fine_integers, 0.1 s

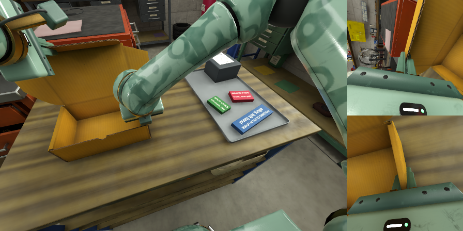R 530 -4 22, 45 3 -89, 5 -100 0, 9. L 585 165 250, 89 4 -46, -46 -3 -89, 2. Base. Head -16 50. Camera 219 -21 378, 62 -18 -76, -27 -96 0
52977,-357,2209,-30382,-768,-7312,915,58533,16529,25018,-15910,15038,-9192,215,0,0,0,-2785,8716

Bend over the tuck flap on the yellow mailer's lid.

53206,-448,1579,-30215,-788,-7845,634,59867,16646,23045,-13896,13066,-10683,0,-13,17,3,-2765,8725
